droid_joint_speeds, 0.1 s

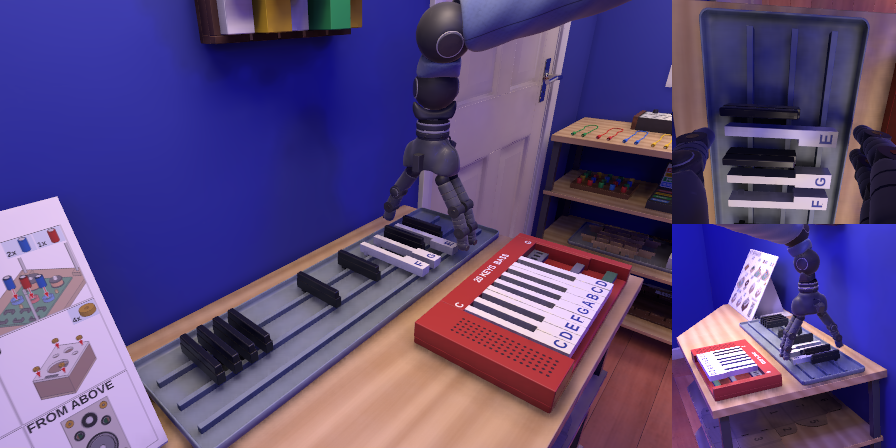R joints 112 33 -127 82 -68 22 -45, 895 -310 56, -1 1 -100, -100 -4 1, 152, tips 0 -92 176, 15 90 178, -15 91 178. Torso joints 577. Base. Camera 442 356 438, 66 -61 -43, -69 -72 -3

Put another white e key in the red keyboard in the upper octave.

[-0.01, -0.01, 0.00, -0.02, 0.00, 0.00, -0.01, 0.00, 0.000, 0.000, 0.000, 0.000, 0.000, 0.000, 0.000, 0.000, 0.000, 0.000, 0.000, 0.000, 0.00]
